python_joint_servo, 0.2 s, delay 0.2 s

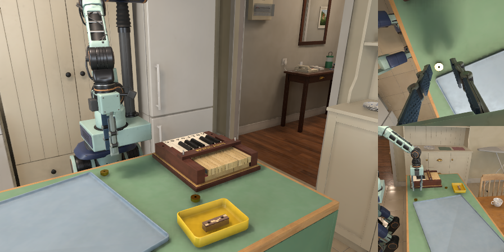R joints 58 7 42 119 -4 56 -103, 384 -116 104, 0 1 -100, 100 -1 0, 45. Torso joints 302. Base. Camera 1254 -379 472, -79 52 -32, 55 84 0
arm.servo_j([1.018, 0.114, 0.733, 2.083, -0.076, 0.978, -1.804])
arm.gripper.move(0.045)
torso.move(0.302)
base.move(0.000, 0.000, 0.000)

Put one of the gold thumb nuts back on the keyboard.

arm.servo_j([1.073, 0.214, 0.739, 2.169, -0.192, 0.827, -1.776])
torso.move(0.303)
